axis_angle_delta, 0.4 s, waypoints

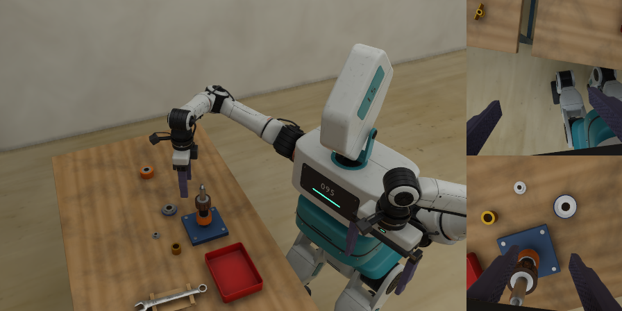R 373 -389 172, 1 -1 -100, -68 -73 0, 74. L 279 247 300, 0 0 -100, 0 -100 0, 128. Base. Camera 924 501 1129, -50 -59 -63, -76 65 0

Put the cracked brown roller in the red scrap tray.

right position: -2.0 5.7 4.9; rotation: 0.65 0.75 0.08 0.4
left position: 0.0 0.0 0.0
base: 0.0 0.0 0.0
